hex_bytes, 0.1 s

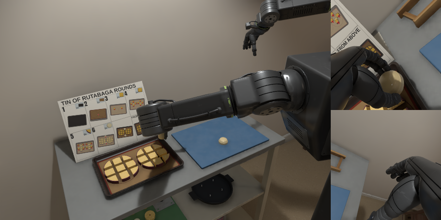R 359 352 1071, 0 100 0, -14 0 99, 81, tips 13 -10 103, 18 89 104, 3 90 105, -11 90 102, -24 88 86. L -52 703 945, 0 100 0, 47 0 -89, 39, tips 13 -13 105, 20 -65 105, 5 -65 105, -8 -34 48, -18 -34 44. Base. Camera 781, -3 51 86, 100 6 0

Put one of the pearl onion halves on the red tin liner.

8008008008008008000008008008008008008008008008008008008008008008006EF7BA81D7F1810762B23800800800800800800800800800800800800800800800800800800
